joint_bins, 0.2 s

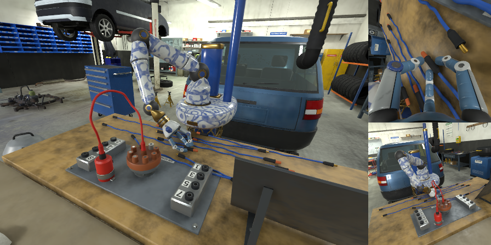R joints 52 58 29 130 35 31 24, 340 65 21, -3 77 -64, 2 -64 -77, 27, tips 0 -21 146, 19 11 147, -19 10 146. Torso joints 585. Base. Camera 965 318 432, -84 -37 -39, -42 91 3

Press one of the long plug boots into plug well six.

128 128 128 128 128 128 128 51 128 128 128 128 128 128 128 129 128 128 128 128 128
